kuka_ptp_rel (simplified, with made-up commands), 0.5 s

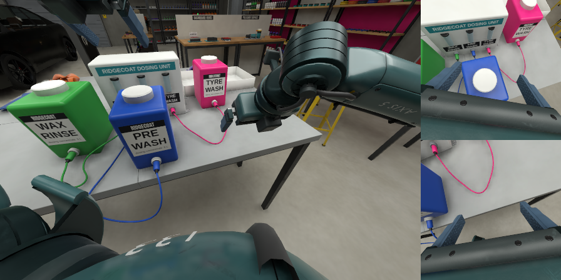R joints 97 20 -74 116 -108 89 65, 423 33 174, 50 29 -82, 51 -86 0, 110. L joints 135 69 -82 116 -89 105 54, 400 335 348, 66 13 -74, 18 -98 -1, 110. Torso joints 273. Base. Head 18 42. Camera 109 26 387, 71 23 -67, 31 -95 0

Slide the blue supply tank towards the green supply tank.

END
